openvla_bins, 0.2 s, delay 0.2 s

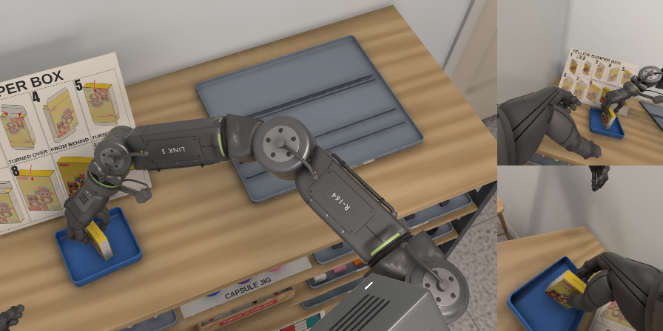R -293 126 1218, -2 53 85, -78 53 -34, 22, tips 13 20 105, 20 55 106, 6 55 105, -9 35 48, -18 34 44. L -329 253 997, 48 -23 85, 78 54 -30, 72, tips 13 3 105, 18 -82 105, 3 -82 106, -10 -82 102, -23 -82 89. Base. Camera 1182, 3 -53 -85

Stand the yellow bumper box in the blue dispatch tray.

133 121 108 128 128 128 129 128 128 128 128 128 128 127 128 128 128 128 129 128 128 128 128 128 128 128 128 128 228 128 128 128 128 128 128 128 128 128 128 128 128 128 128 128 128 128 128
